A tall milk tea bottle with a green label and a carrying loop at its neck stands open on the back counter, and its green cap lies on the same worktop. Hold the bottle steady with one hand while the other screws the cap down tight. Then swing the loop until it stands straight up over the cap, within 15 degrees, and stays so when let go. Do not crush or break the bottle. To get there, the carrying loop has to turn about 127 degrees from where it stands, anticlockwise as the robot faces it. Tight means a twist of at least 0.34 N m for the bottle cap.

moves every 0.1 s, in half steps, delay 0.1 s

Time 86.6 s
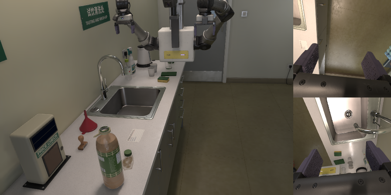C526 R456565630500600500403500524094e449545707 L578571598500600500597500476094e624548660

hold
B502500501
B507500502
B514500504
B522500507
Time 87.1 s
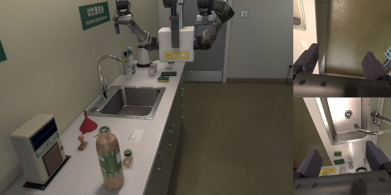C526 R456565628500600500403500524094e449545705 L578571596500600500597500476094e624548659

B529500509
B536500511
B542499513
B548498515
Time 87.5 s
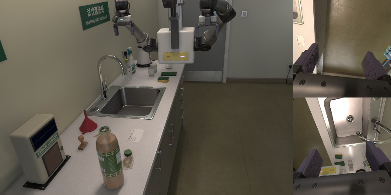C526 R457565613500600500402500521094e448545692 L579571584500600500598500479094e624548650

B553498517
B558498519
B562496520
B566495521
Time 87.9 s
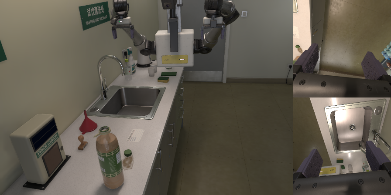C526 R458565582500600500401500515094e444545658 L582571561500600500599500485094e622548628

B569494522
B571492523
B573491523
B574490524
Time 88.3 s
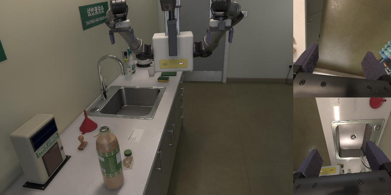C526 R459565552500600500400500510094e441545632 L584571538500600500600500490094e621548610

B573489524
B572487524
B571486523
B569486523
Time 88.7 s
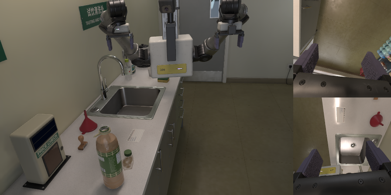C526 R461565517500600500400500503094e438545595 L587571512500600500600500497094e619548586

B566485522
B562484521
B558485520
B554486519
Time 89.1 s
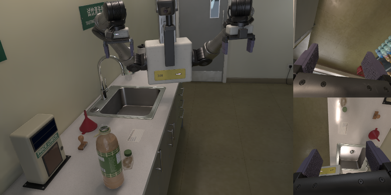C526 R463565486500600500400500496094e436545562 L589571488500600500600500504094e617548564

B549486517
B543486515
B537487513
B532490511
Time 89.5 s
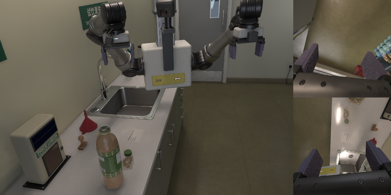C526 R465565461500600500400500491094e434545532 L591571470500600500600500509094e614548545

B526492509
B519493507
B512495505
B506498502
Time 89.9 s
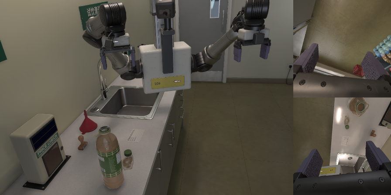C526 R466565452500600500401500489094e434545522 L592571463500600500599500511094e614548539

hold
hold
hold
hold
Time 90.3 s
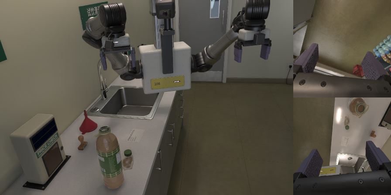C526 R467565451500600500401500489094e434545520 L592571463500600500599500511094e614548538

hold
R498514504500500500466e483508499 L489510499
R498532510500498500500e465516499 L475522498501498502500
R495558518500494500500 L454540496502492509500
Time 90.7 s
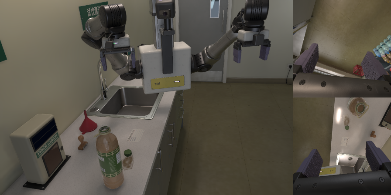C526 R466568452500600500401500489094e430547520 L589573463500600500599500512094e613549537

R491580526500492500500 L437552492506484516500
R491596532500488500500e425540505 L432554493508480522500
R489602533502486499500 L434550494508476525500
R491602532502484499500 L438548493508474527500e507518486
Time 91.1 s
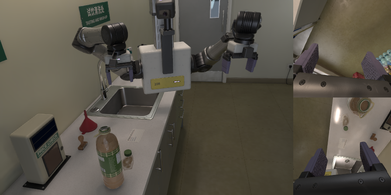C526 R465584457500600500402500482067e419552522 L578582461488599504597511523094e613551534

R492604533500484500500e439554497 L438548493508474527500e507518486
R492604533500484500500 L438546493508474527500e509520486
R489604533500484500500 L439546495508474527500e509524486
R489602533500484500500 L441544493508474527500e509524486
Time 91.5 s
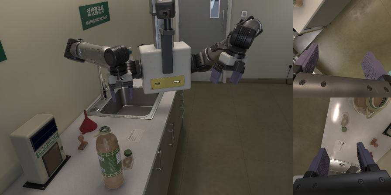C526 R463606464500600500404500471060e407562521 L565592460468595505587527542094e614555531

R491604532502484499500 L440546492508474527500e509526486
R491604532502484499500e462558496 L440544492509474529500e510526484
R491604532500486500500e462568493 L440546492509474529500e510526484
R491602535500486500500e468560496 L441544490508474527500
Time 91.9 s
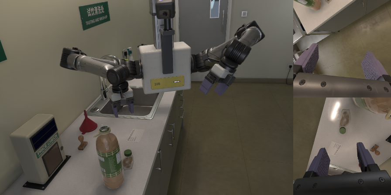C526 R461628471500600500408500460060e399572522 L552602458449586504570539559094e616561528

R491602535500484500500e476548500 L441546490508474527500
R489606533500484500500e479546500 L440544492508474527500
R491604532500484500500e479556497 L440544492508474527500
R491604532502484499500e480564496 L441544490508476527500
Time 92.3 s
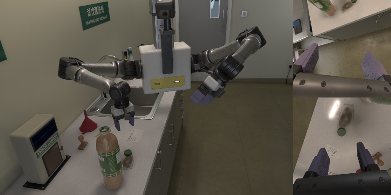C526 R459649478500600500413500450060e393584521 L539611456433574497549547573094e617566524

R491602532500486500500 L441546490508474527500
R491592529500488500500 L441544490508474527500
R493576525500492500500 L442544492508474527500
R496554517500496500500 L443544489508474527500
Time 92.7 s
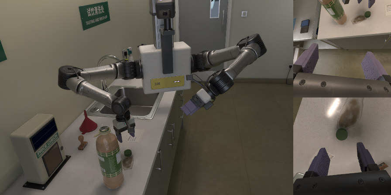C526 R457670484500600500419500442060e390595520 L527621454421560488525549583094e617574520

R496532511 L443544489508474527500
R498514504e496516501 L443544489508474527500
R498504501e498510501 L444544491508474527500
L445544489508474527500
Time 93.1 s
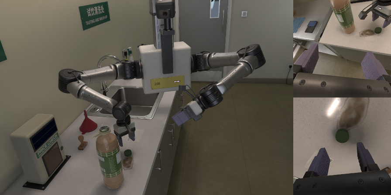C526 R457676486500600500419500441060e389600520 L515630452414545475499546589094e615585514

L445544489508474527500
L444544488508474527500
L443546489508474527500
L445544489510474526500
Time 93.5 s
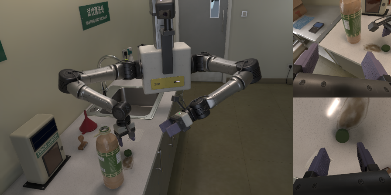C526 R457676486500600500419500441060e389600520 L503639450413530461474538589094e611600509

L445544489510474526500
L447544488508474527500
L445546489508474527500e456626501
L447546491508474527500e447628509
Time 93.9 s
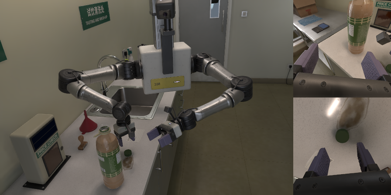C526 R457676486500600500419500441060e389600520 L492648447417516447451525584094e604621506

L447546491507474526500
L445548489507474526500
L443548489508476527500
L441550490507480523500
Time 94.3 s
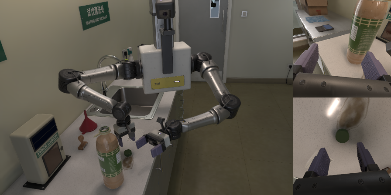C526 R457676486500600500419500441060e389600520 L480658445426505433433509574094e591646509

L445548492505484514500
L458536494
L475522496500498503500
L490510498
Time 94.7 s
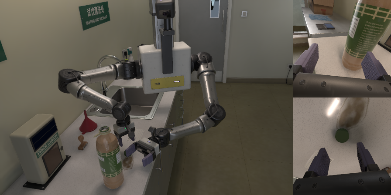C526 R457676486500600500419500441060e389600520 L470667444432500426426500568094e574662515

hold
L498500501500500500500
hold
R500502500
R500508500
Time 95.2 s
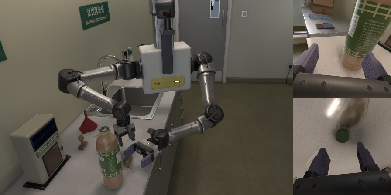C526 R457676486500600500419500441060e389600520 L469668443432500426426500568094e572664516

R500518497
R500536497
R500552497
R500558500
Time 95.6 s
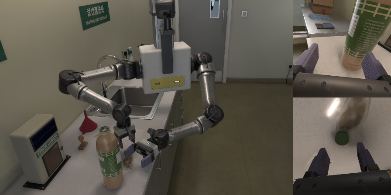C526 R457680486500600500419500441060e389602519 L469668443432500426426500568094e572664516

R500556500
R499544498
R499530498
R500516500e500522500
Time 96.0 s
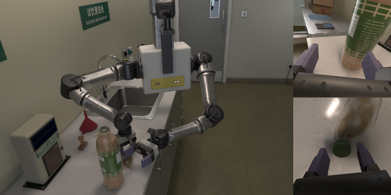C526 R457691486500600500419500441060e391607516 L469668443432500426426500568094e572664516

R500510500e497522503
Re495516504
hold
hold
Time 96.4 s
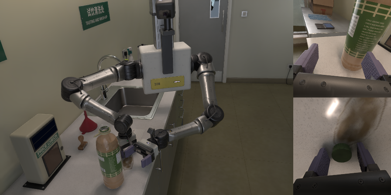C526 R457693485500600500419500441060e391611517 L469668443432500426426500568094e572664516

R500500500500500500475
hold
hold
hold
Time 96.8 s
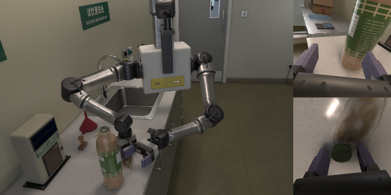C526 R457693485500600500419500441053e391611517 L469668443432500426426500568094e572664516

hold
hold
hold
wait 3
R500488500
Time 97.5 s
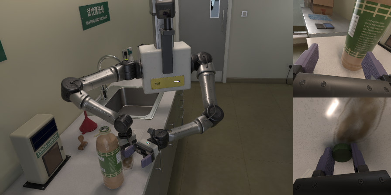C526 R457693485500600500419500441038e391611517 L469668443432500426426500568094e572664516

R500474500
R500448500 L493500504
R500424500 L481500509
R500402500e487454519 L463500519
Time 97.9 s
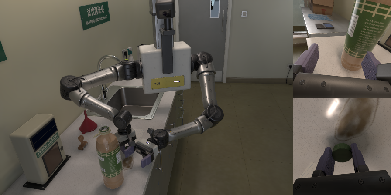C526 R457686485500600500419500441038e390609518 L468668444432500426426500568094e572664516

R499392498 L447500525
R500386500 L436500518
R500386500 L433500503
R500386500e495456518 L439500479
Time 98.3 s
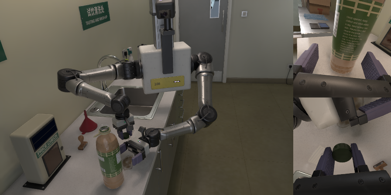C526 R457660485500600500419500441038e386598523 L456668447432500426426500568094e560664518

R499386498e500452516 L449498463
R500386497 L459498456500498500500
R500388497500504500500 L467500462
R498388489500512500500 L475502471e447480509
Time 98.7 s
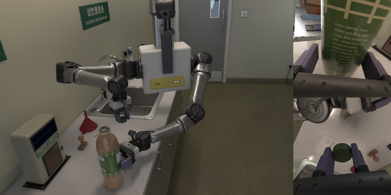C526 R457639485500600500419500441038e386590526 L447667440433500426426500567094e548661519

R496392477500522500500 L483502480e463474500
R490400455500526500500 L488500486e479470492
R485414434500528500500 L495500491500500500497e492468485
R479440415500528500500 Le501480489
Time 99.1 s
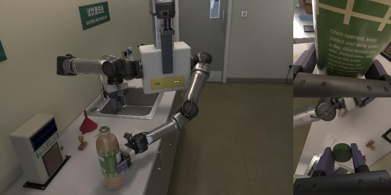C526 R455617479500600500411500454038e389582527 L443668437433500426426500567094e539656520

R475462399500528500500
R473484391500528500500e545486460 L502500499
R473496388498528501500e550490457
R473504388498520501500e554498453 L500498497500500500497
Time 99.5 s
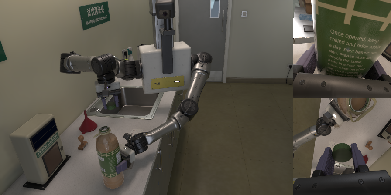C526 R449609455500600500403501476038e399577518 L443668436433500426426500567091e539654518

R474510395498510501500e554506450
R481522424498504501500e538512464 L503500497500500500497
R489534457e517514480
R495532483 L503500497500500500497
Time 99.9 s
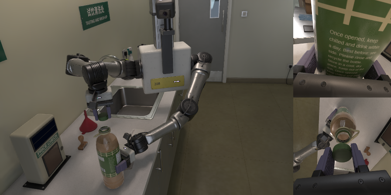C526 R445612440500600501402500481038e407578511 L443668437433500426426500567088e539653519

R499518496
R499508498 L503500497500500500497
hold
hold
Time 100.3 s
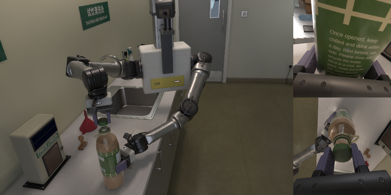C526 R445616439500600500402500480038e407580510 L443668437432500426426500568088e539653519

R502500499
L502500496
R502502499
R502506499
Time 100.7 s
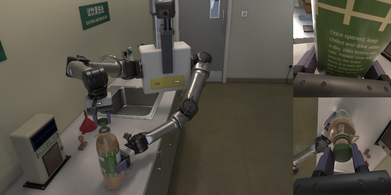C526 R445616439500600500402500480038e407580510 L443668436432500426426500568088e539653519

R502508499
R502510499
R500510500
R500512500
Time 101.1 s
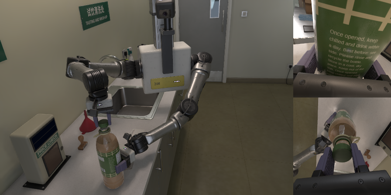C526 R445618439500600500402500480038e407580510 L443668436432500426426500568088e539653519

R499512498
R500512497
R502510499
R500510500
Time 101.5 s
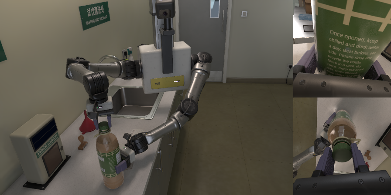C526 R445620438500600500402500480038e406582510 L443668436432500426426500568088e539653518

hold
R500500500 L500500500
hold
hold
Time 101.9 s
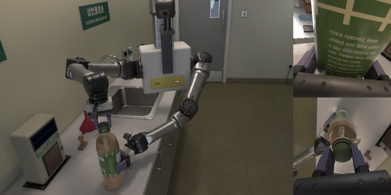C526 R445620438500600500402500480038e406582510 L443668436432500426426500568088e539653519

hold
hold
L502500499500500500497
hold
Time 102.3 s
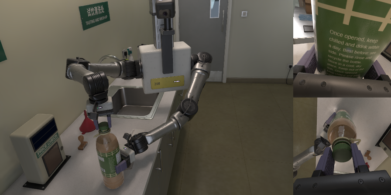C526 R445620439500600500402500480038e406582510 L443668436433500426426500567088e539653519

R503500500500514500500
R503502500500536500500
R503502500500562500500
R500502500500584500500
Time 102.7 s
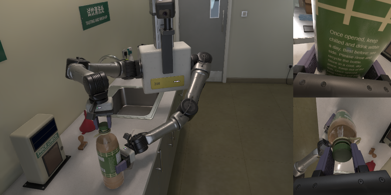C526 R445620438500600500400500504038e406582510 L443668436433500426426500567088e539653519

R500502500500598500500e503488503
R500502500500602500500
R503502500500602500500
R503502500500602500500
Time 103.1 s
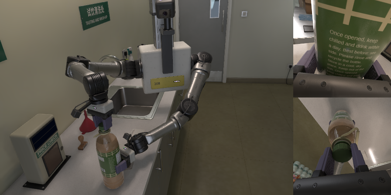C526 R445620438500600500421500562038e407580510 L443668436433500426426500567088e539653519

R503502500500602500500e504486505
R500502500500602500500
R501502502500602500500
R501502502500602500500
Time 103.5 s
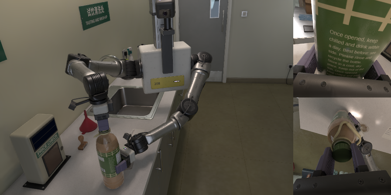C526 R445620439500600500493500600038e407577511 L443668436433500426426500567088e539653519

R503502500498602501500e507486505
R502502499500602500500
R503502500500602500500
R501502502500602500500
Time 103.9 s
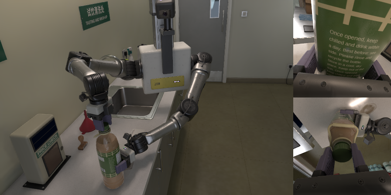C526 R445621438500600501554500584038e409575511 L443668436433500426426500567088e539654518

R500500500498602501500e498498501
R500500500498600501500
R500500500500586500500
R502500499500566500500
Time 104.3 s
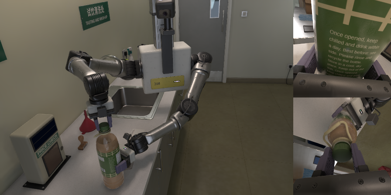C526 R445621439500600500596500528038e409574511 L443668436433500426426500567088e539653519

R503500500500540500500
R500500500498518501500
R500500500
hold
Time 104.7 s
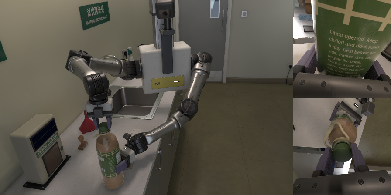C526 R445621439500600500600500503038e409574512 L443668436433500426426500567088e539653519

R502500499501498502510
hold
hold
L500500500
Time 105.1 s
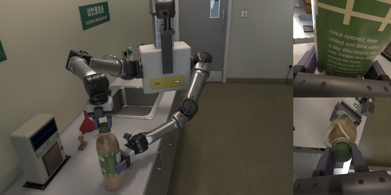C526 R445621438500600500600500503038e409574511 L443668436433500426426500567088e539653519

hold
R500500500
hold
R500500500500486500500
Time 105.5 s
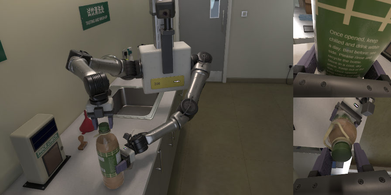C526 R445621438499600500600501504048e409574511 L443668436433500426426500567088e539653519

R500500500500464500500
R500500500500436500500
R500500500500412500500
R500500500500398500500
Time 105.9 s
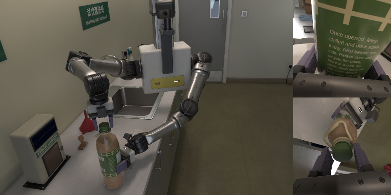C526 R445621439499600500593501536048e409575511 L443668436433500426426500567088e539654519

R500502500500394500500
R500500500500394500500
R500500500500394500500
R500500500502394499500e497508497
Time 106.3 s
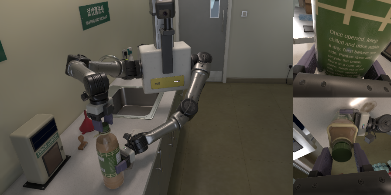C526 R445621439499600500543501590048e407578511 L443668436433500426426500567088e539653519

R500500500502392499500
R500500500500392500500
R500502500500394500500
R500500500500394500500e499508498
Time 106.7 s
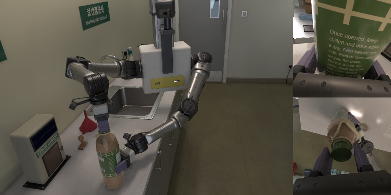C526 R445621439500600500468500595048e406581510 L443668436433500426426500567088e539653519

R500500500500394500500
R500498500500394500500
R500500500500394500500
R502500499500410500500
